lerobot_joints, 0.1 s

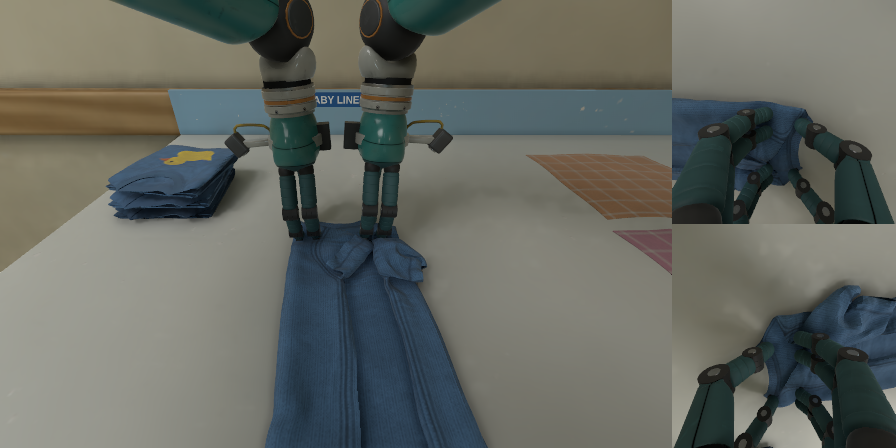R joints 97 19 -112 45 -54 67 36, 550 -50 820, -12 4 -99, -99 1 12, 21, tips 0 -20 145, 12 19 147, -12 19 147. L joints 90 22 -93 50 -75 70 42, 550 40 819, -7 -8 -99, 100 -1 -7, 24, tips 0 21 145, 12 -20 147, -12 -20 146. Torso joints 484. Base. Head 0 34. Camera 196 0 1058, 83 0 -56, 0 -100 0
{"right_j1.pos": 97.0, "right_j2.pos": 18.6, "right_j3.pos": -112.3, "right_j4.pos": 44.9, "right_j5.pos": -53.6, "right_j6.pos": 66.9, "right_j7.pos": 36.2, "right_grip.pos": 17, "right_thumb_x.pos": 0.0, "right_thumb_y.pos": -19.6, "right_thumb_z.pos": 145.1, "right_index_x.pos": 11.5, "right_index_y.pos": 18.6, "right_index_z.pos": 146.6, "right_middle_x.pos": -11.5, "right_middle_y.pos": 19.1, "right_middle_z.pos": 146.9, "left_j1.pos": 90.0, "left_j2.pos": 22.4, "left_j3.pos": -93.0, "left_j4.pos": 50.4, "left_j5.pos": -74.7, "left_j6.pos": 69.7, "left_j7.pos": 42.5, "left_grip.pos": 19, "left_thumb_x.pos": 0.0, "left_thumb_y.pos": 20.5, "left_thumb_z.pos": 145.0, "left_index_x.pos": 11.5, "left_index_y.pos": -20.1, "left_index_z.pos": 146.6, "left_middle_x.pos": -11.5, "left_middle_y.pos": -20.0, "left_middle_z.pos": 146.4, "t1.pos": 483.5, "forward.pos": 0.0, "left.pos": 0.0, "turn_left.pos": 0.0, "pan.pos": 0.1, "tilt.pos": 34.3}

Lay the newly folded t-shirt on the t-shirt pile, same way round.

{"right_j1.pos": 97.2, "right_j2.pos": 18.9, "right_j3.pos": -112.3, "right_j4.pos": 45.5, "right_j5.pos": -53.7, "right_j6.pos": 66.6, "right_j7.pos": 36.5, "right_grip.pos": 7, "right_thumb_x.pos": 0.0, "right_thumb_y.pos": -11.6, "right_thumb_z.pos": 143.1, "right_index_x.pos": 11.5, "right_index_y.pos": 12.6, "right_index_z.pos": 144.6, "right_middle_x.pos": -11.5, "right_middle_y.pos": 12.1, "right_middle_z.pos": 144.9, "left_j1.pos": 90.0, "left_j2.pos": 22.8, "left_j3.pos": -93.1, "left_j4.pos": 51.5, "left_j5.pos": -74.9, "left_j6.pos": 69.4, "left_j7.pos": 43.0, "left_grip.pos": 8, "left_thumb_x.pos": 0.0, "left_thumb_y.pos": 11.5, "left_thumb_z.pos": 142.0, "left_index_x.pos": 11.5, "left_index_y.pos": -12.1, "left_index_z.pos": 144.6, "left_middle_x.pos": -11.5, "left_middle_y.pos": -13.0, "left_middle_z.pos": 144.4, "t1.pos": 483.0, "forward.pos": -0.1, "left.pos": 0.0, "turn_left.pos": 0.0, "pan.pos": 0.1, "tilt.pos": 34.2}
